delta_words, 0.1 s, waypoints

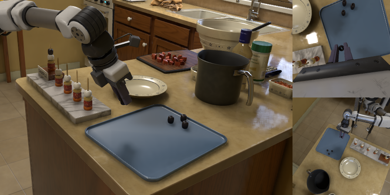R -33 361 793, 38 88 28, 60 -1 -80, 17. Camera 466, 3 41 91, 100 -7 0

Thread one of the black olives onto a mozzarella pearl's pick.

R left 56 up 28 away 40 tipaway 0 close 3
